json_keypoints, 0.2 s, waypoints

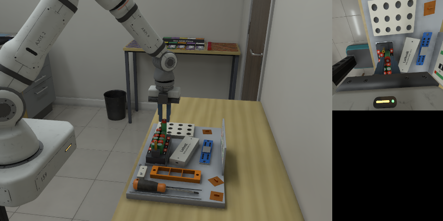R 460 318 943, 0 -1 -100, 100 0 0, 17. Base. Camera 613 -664 1440, -13 90 -42, 99 15 0
{"arm": {"points": [460.6, 318.7, 1063.1, 441.8, 318.0, 943.1, 478.7, 318.1, 943.0]}, "base": [0.0, 0.0, 0.000]}

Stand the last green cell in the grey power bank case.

{"arm": {"points": [460.4, 318.5, 1055.8, 443.9, 318.1, 935.8, 476.8, 318.2, 935.8]}, "base": [0.1, 0.0, 0.000]}
